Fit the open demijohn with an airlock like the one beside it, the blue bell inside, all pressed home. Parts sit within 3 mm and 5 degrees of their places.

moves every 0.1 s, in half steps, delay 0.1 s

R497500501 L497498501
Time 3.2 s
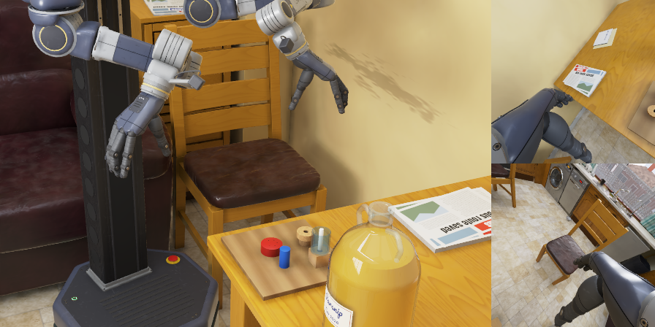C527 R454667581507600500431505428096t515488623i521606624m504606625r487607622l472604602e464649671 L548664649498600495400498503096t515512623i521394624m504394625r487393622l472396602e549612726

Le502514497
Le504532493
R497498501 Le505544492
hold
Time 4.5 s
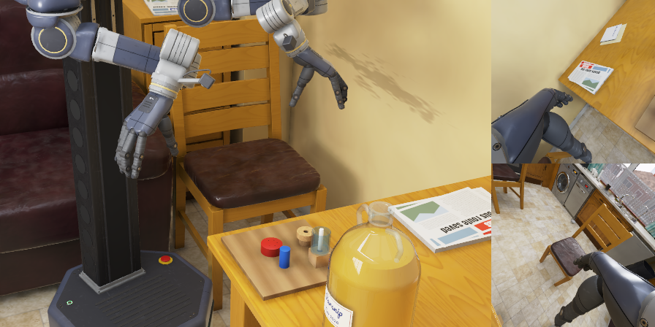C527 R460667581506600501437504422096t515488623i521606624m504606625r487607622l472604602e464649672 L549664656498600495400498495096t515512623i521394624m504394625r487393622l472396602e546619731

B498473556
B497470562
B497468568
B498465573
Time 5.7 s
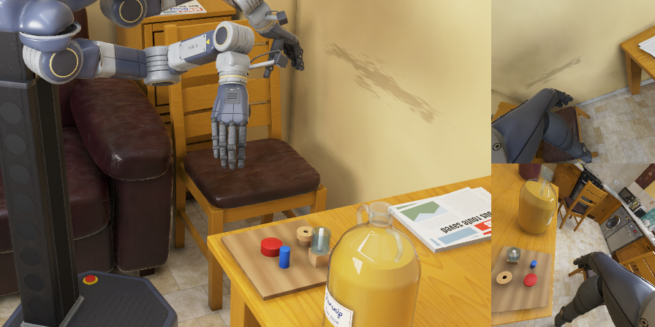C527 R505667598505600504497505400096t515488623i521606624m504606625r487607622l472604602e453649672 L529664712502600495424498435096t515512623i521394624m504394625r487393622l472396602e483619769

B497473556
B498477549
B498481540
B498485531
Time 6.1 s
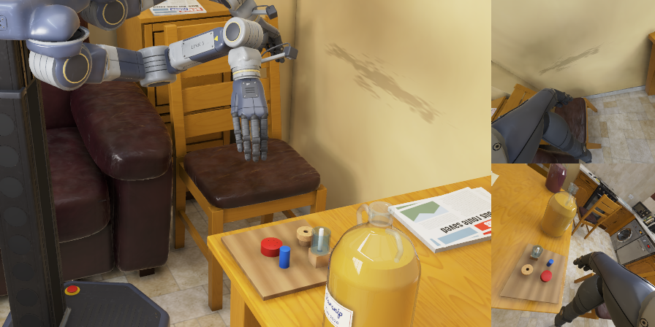C527 R513667607504600505514505401096t515488623i521606624m504606625r487607622l472604602e450649672 L519663723503600495436498423096t515512623i521394624m504394625r487393622l472396602e462619772

B499489522
B500494513
hold
hold
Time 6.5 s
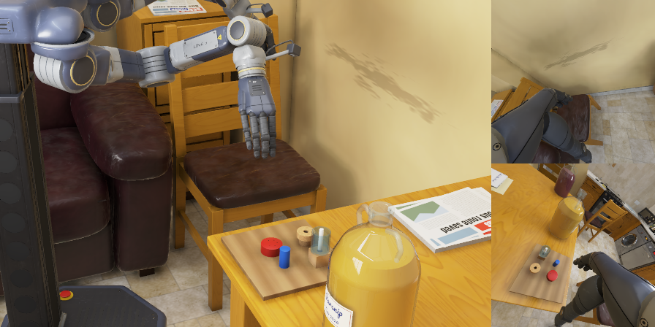C527 R516667611504600505520505402096t515488623i521606624m504606625r487607622l472604602e448649671 L515664727503600495440498420096t515512623i521394624m504394625r487393622l472396602e454619772

hold
hold
hold
hold
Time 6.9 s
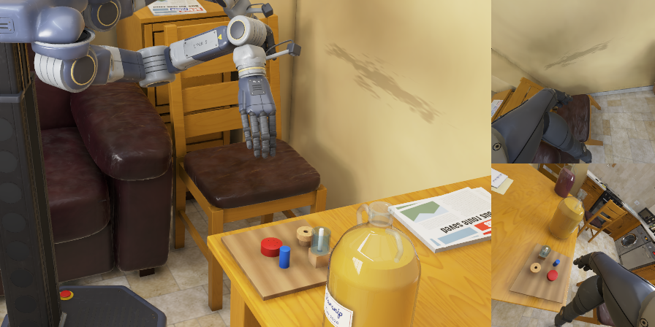C527 R516667611504600505520505402096t515488623i521606624m504606625r487607622l472604602e448649671 L515664727503600495440498420096t515512623i521394624m504394625r487393622l472396602e454619772

hold
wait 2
Ri498500500m500487500r500495501
Ri496500500m500461491r500472499l501485506
Ri495500500m501444468r501440477l505454502
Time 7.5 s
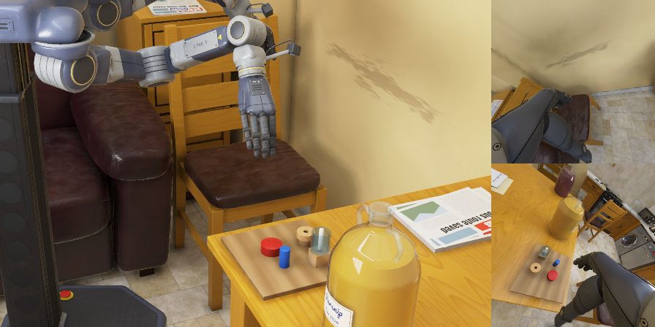C527 R516667611504600505520505402096t515488623i521606624m504603625r487606622l472604602e448649671 L515664727503600495440498420096t515512623i521394624m504394625r487393622l472396602e454619772

Rm502454454r502442452l507437477
Ri498500500m502478460r505467448l506454454
Rr502493468l504483460
Rr500500489l500499479
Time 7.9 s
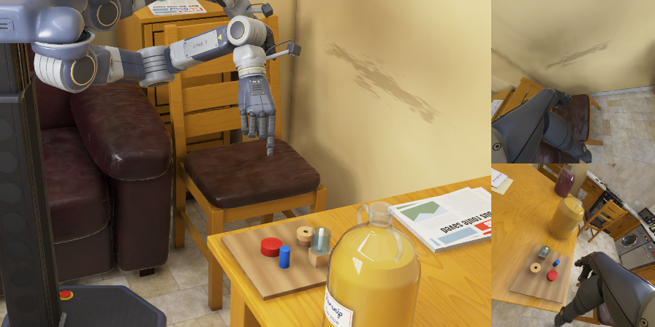C527 R516667611504600505520505402071t515488623i516604624m506544581r490540578l478539582e448649671 L515664727503600495440498420096t515512623i521394624m504394625r487393622l472396602e454619772

Rr500500497l501500496
R499504497501502498500t500506501i500494501r500500499l501500496
R504514493499504494500t500512501i500489501
R511526490498508489500t500513501i500488501l500501498
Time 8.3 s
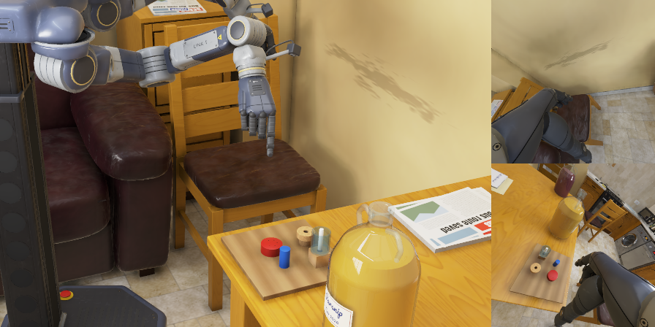C527 R516668611504600506519505402069t515489623i515604624m506544574r490540567l479538562e448649671 L515664727503600495440498420096t515512623i521394624m504394625r487393622l472396602e454619772

R515538488499514480500t500513500i500487500
R518546488497518475500t500509500i500493500
R518548488495520471500t500514500i500486500m500500499r500500499l500500499
R518546488495522471500t500503500i500497500m499500500l501500500
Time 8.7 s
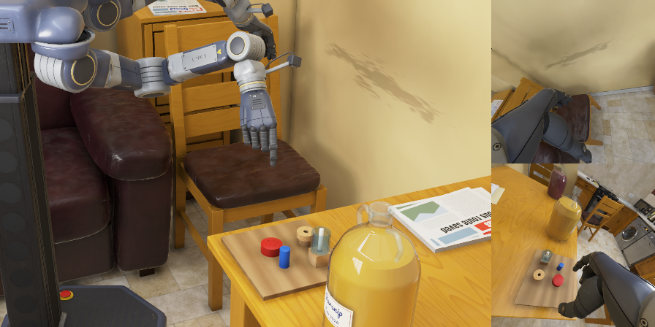C527 R521676609518598502510501400045t515505624i516588625m506544574r490540566l479539560e445657669 L515664727503600495440498420096t515512623i521394624m504394625r487393622l472396602e454619772

R516542486498522470500t500513499i500486499m500500499l500500499e474540488
R515542488496520469500t500499500i500502500m500500501l500500501e474538488
R514542490495520471500t500498500
R515542491497522472500r500500501
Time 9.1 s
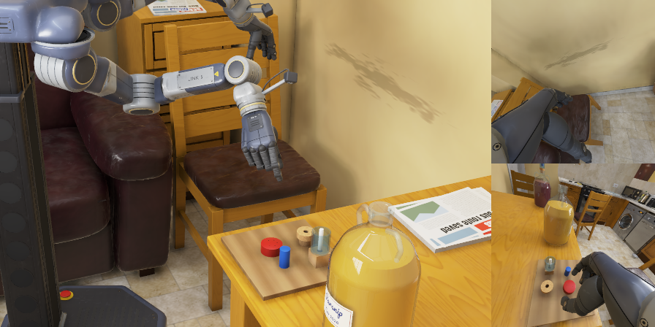C527 R526686606540592494493497400029t515516624i515577625m506544574r490540566l479539559e439667666 L515664727503600495440498420096t515512623i521394624m504394625r487393622l472396602e454619772

R516544489498522470500
R516546489496522469500
R516550489495522471500
R516552489496520473500l500500499
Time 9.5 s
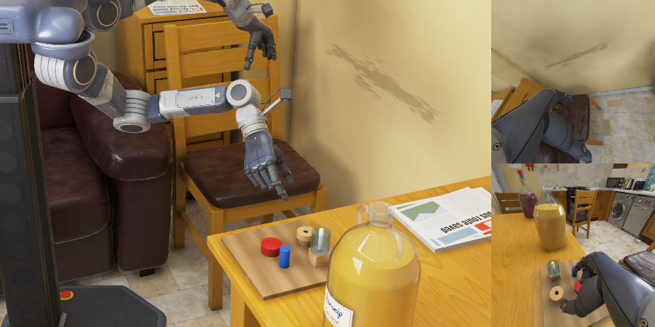C527 R530695604558580483476497403037t515511624i515583625m506544575r490540566l479539560e435677661 L515664727503600495440498420096t515512623i521394624m504394625r487393622l472396602e454619772

R516546489497514479500
R513536491500510486500
R509524494
R503514495
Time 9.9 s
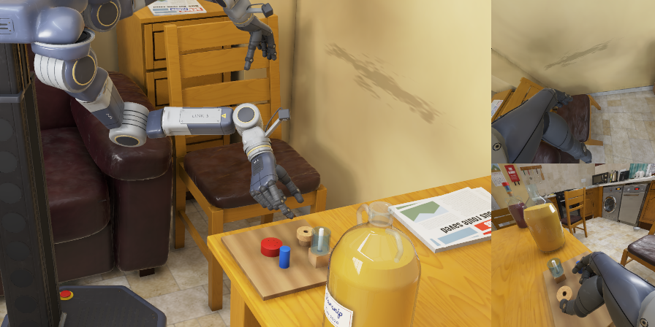C527 R535705601567570474464500407038t515510624i515583625m506544575r490540566l478539559e434682656 L515664727503600495440498420096t515512623i521394624m504394625r487393622l472396602e454619772

hold
R498500499
hold
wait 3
R497498498e501494506
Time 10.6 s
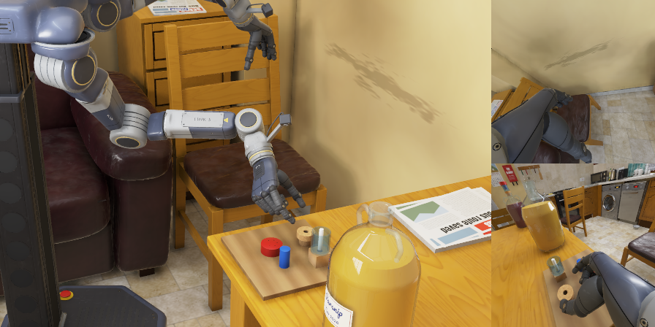C527 R535707601567569474464500407038t515510624i515583625m506544575r490540566l478539559e434682655 L515664727503600495440498420096t515512623i521394624m504394625r487393622l472396602e454619772

hold
hold
hold
R503510495t500501500i500498500m500500499
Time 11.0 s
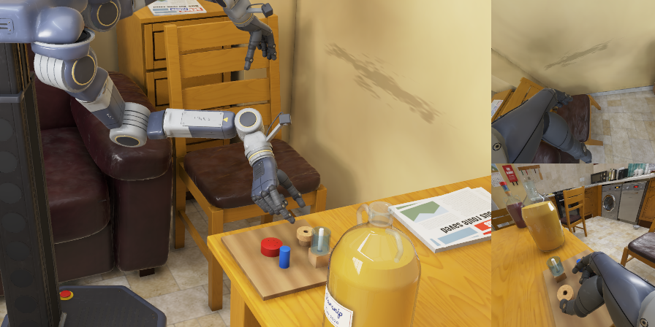C527 R535707601567569474464500407038t515510624i515583625m506544575r490540566l478539559e434682656 L515664727503600495440498420096t515512623i521394624m504394625r487393622l472396602e454619772

R509524494t500511499i500489499m500500498r500500498l501500499
R513536491t500503500i500497500m500500499r500501500l501500500
R515540491t501512499i501489499m500500499r500500499l500500499
R514536493t500497500i500504500m500500501r500500501l500500501
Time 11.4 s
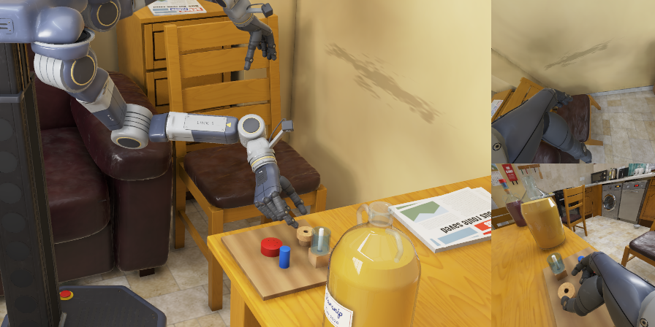C527 R537712600567569474464500407028t515517624i515576625m506544573r490540565l479539559e436682654 L515664727503600495440498420096t515512623i521394624m504394625r487393622l472396602e454619772

R510528495
R506520494
R503514495
hold
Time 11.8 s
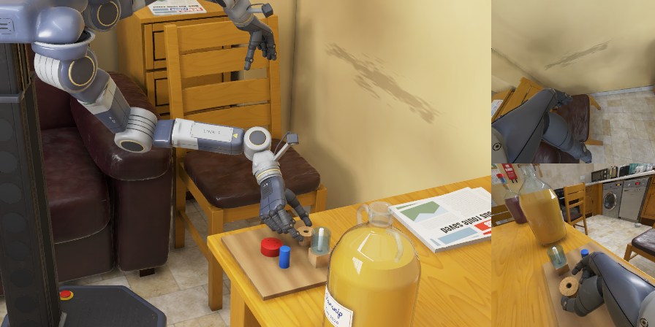C527 R540719599567569474464500407032t515515624i515579625m506544574r490540566l479539560e438683651 L515664727503600495440498420096t515512623i521394624m504394625r487393622l472396602e454619772

hold
hold
Rt500506500i500495500
R498500499
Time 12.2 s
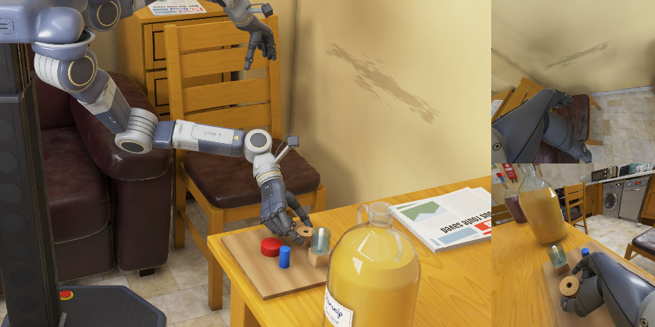C527 R540720599567569474464500407032t515514624i515580625m506544574r490540566l479539560e439683651 L515664727503600495440498420096t515512623i521394624m504394625r487393622l472396602e454619772

hold
Rt500504500i500496500
R498498499i500496500
hold
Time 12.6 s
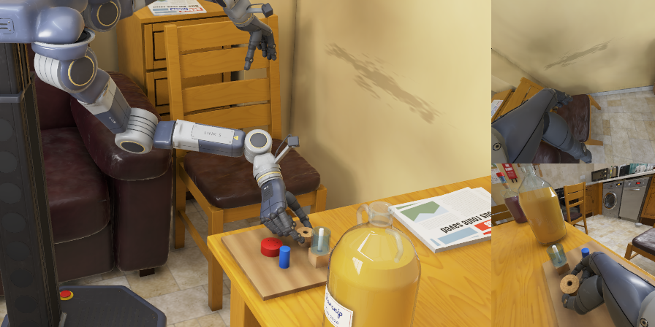C527 R540720599567569474464500407024t515520624i515574625m506544574r490540566l479539560e439683651 L515664727503600495440498420096t515512623i521394624m504394625r487393622l472396602e454619772

Rt500504500i500497500r500500499
Rt501514498i501487498m500500497r500500497l500500498
Rt501523494i502478494
Rt502524493i503477493m500500497r500500497l501500497
R498492499t502526493i504475493m500500497r500500497
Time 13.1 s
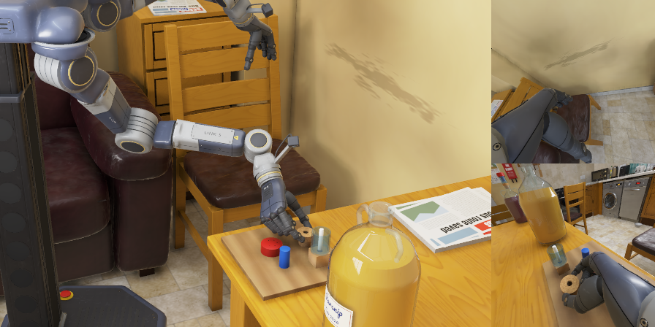C527 R541720599567569474464500407021t515522624i515572625m506544572r490540564l479539558e439683651 L515664727503600495440498420096t515512623i521394624m504394625r487393622l472396602e454619772

R498480499m500500497r500500497l501501497
R498464499m500500497r500500497e501490513
R496448500500498500500m500500497r500500497l500500498e501486517
R494432494500496500500i501475492m500500497r500500497l500500498e501484520
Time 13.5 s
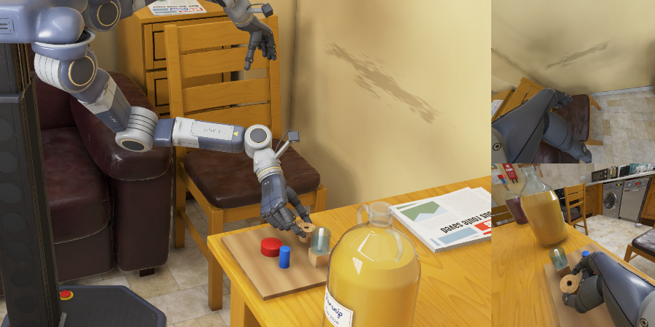C527 R541715599567569474464500407020t515523624i517572625m506544568r491540561l479540555e439682652 L515664727503600495440498420096t515512623i521394624m504394625r487393622l472396602e454619772

R495416485500496500500e509478520
R497406475500496500500m500500497r499501498l500501498e517474518
R501404465498494499500e526470515
R506408454498494499500
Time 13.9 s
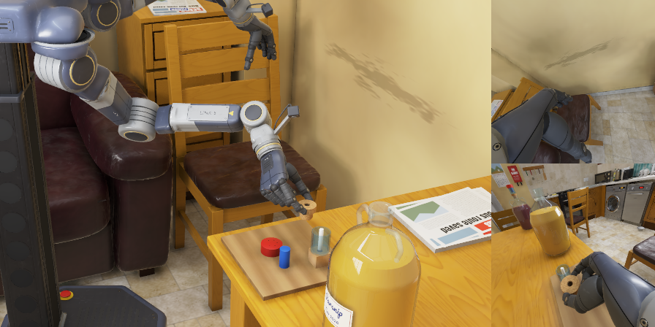C527 R540698596568569476467500406020t515523624i515572625m506544565r490540558l479540553e440678657 L515664727503600495440498420096t515512623i521394624m504394625r487393622l472396602e454619772

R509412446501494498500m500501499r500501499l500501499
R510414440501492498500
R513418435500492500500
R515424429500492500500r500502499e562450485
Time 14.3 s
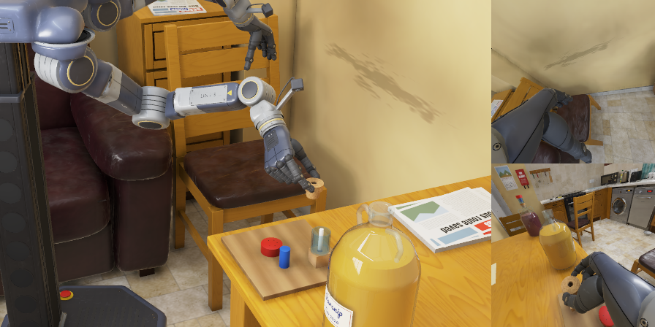C527 R542678585570569480472501404020t515523624i515572625m506545563r490541556l478542551e449670658 L515664727503600495440498420096t515512623i521394624m504394625r487393622l472396602e454619772

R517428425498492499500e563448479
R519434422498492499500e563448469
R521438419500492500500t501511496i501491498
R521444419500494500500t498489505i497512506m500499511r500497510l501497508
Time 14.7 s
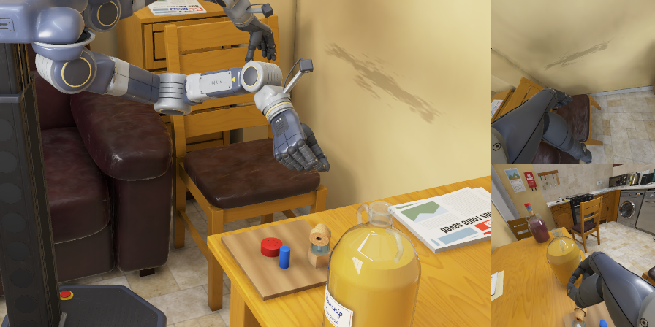C527 R547662569570569484478500402000t517542620i518553620m506545563r490543556l478542551e463658653 L515664727503600495440498420096t515512623i521394624m504394625r487393622l472396602e454619772

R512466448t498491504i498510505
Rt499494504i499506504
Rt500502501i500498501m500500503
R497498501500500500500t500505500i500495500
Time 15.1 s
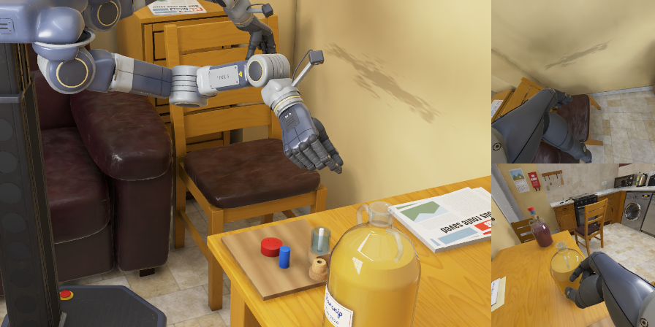C527 R550654558571570486481500402004t515534624i516562625m506544573r490540565l479539559e472651646 L515664726503600495440498420096t515512623i521394624m504394625r487393622l472396602e454619772

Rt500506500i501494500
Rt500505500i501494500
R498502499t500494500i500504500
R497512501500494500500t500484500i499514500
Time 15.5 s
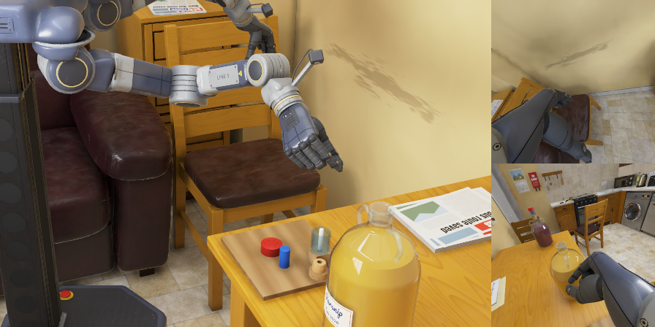C527 R550654558570570486481500402000t515540625i516556626m506543574r490540566l479539559e472651646 L515664727503600495440498420096t515512623i521394624m504394625r487393622l472396602e454619772

R495524504500488500500t500476500i499523500
R494538506500480500500t500478500i499522500
R494548506500472500500
R493550503500466500500
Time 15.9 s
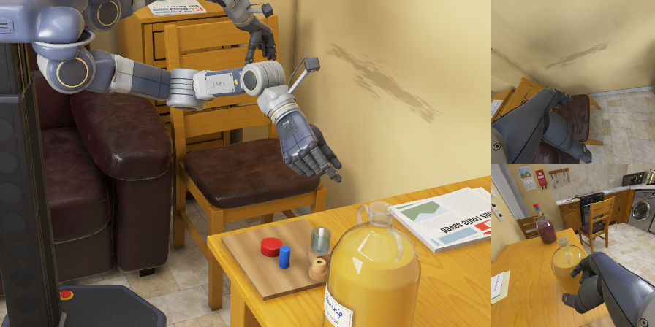C527 R550659559571570493490500401026t515518625i515576626m506543574r490540566l479539559e470654646 L515664727503600495440498420096t515512623i521394624m504394625r487393622l472396602e454619772

R493546503500464500500
R495544504500466500500
R496542502500466500500
R496538502500464500500e501526469
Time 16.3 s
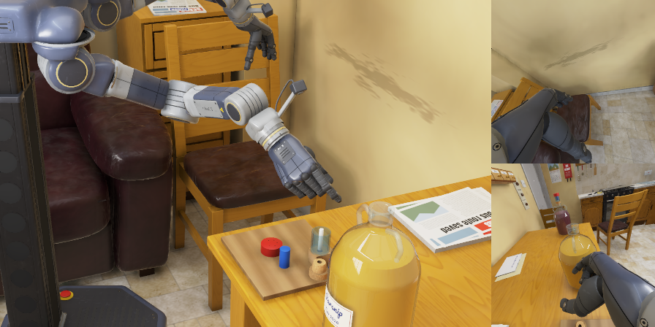C527 R549670561571570511516500401036t515512625i515582626m506543574r490540566l479539559e468661643 L515664727503600495440498420096t515512623i521394624m504394625r487393622l472396602e454619772

R496538502500464500500e502522468
R497538505500464500500
R497538505500466500500
R498538503500466500500
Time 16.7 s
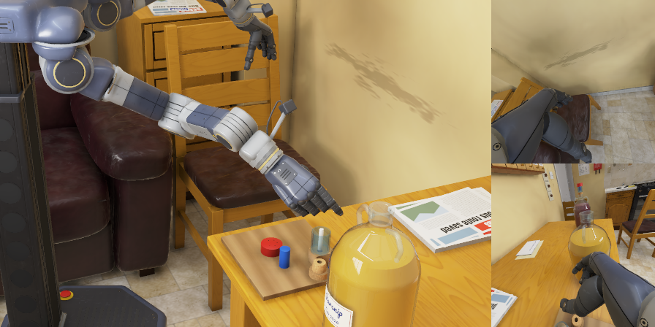C527 R548679562565570530542500409036t515512625i515582626m506543574r490540566l479539559e468667636 L515663727503600495440498420096t515512623i521394624m504394625r487393622l472396602e454619772

R498536503500464500500
R500536504500464500500
R500538504500466500500
R497540505500466500500
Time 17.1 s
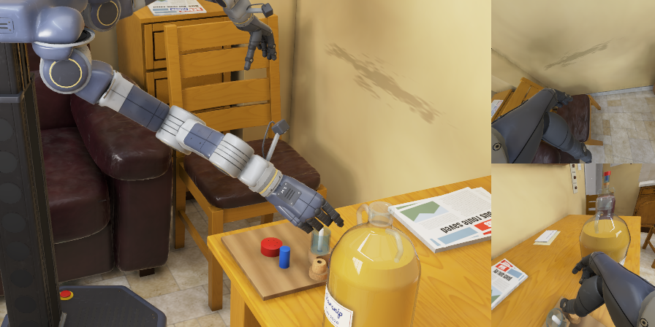C527 R548688564554571546565500424036t515512625i515582626m506543574r490540566l479539559e468671626 L515664727503600495440498420096t515512623i521394624m504394625r487393622l472396602e454619772

R497542505500464500500
R500542504500464500500
R498544506500466500500
R497548508500466500500
